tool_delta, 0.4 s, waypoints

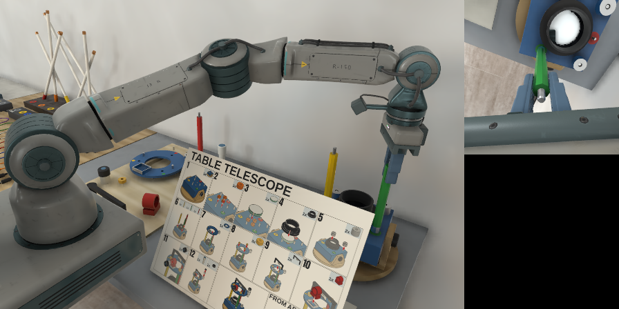R 334 371 646, 0 100 1, 15 -1 99, 18. Base. Camera 619, 0 45 89, 100 -1 0

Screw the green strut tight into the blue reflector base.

R501500500500501465515 B500500500
